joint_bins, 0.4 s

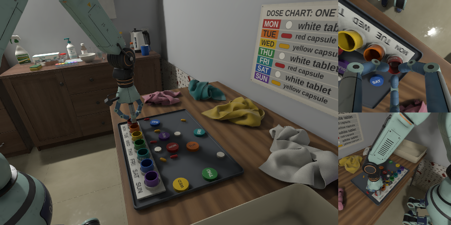R joints -19 23 115 -6 33 -54, 390 147 829, 0 0 -100, 21 98 0, 23, tips 0 -22 133, 16 8 132, -17 9 132. Torso joints 209. Camera 157 -511 1220, 47 74 -48, 83 -56 -6

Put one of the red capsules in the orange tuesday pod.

156 119 133 137 130 99 59 128 128 128 130 129 128 127 129 128 128
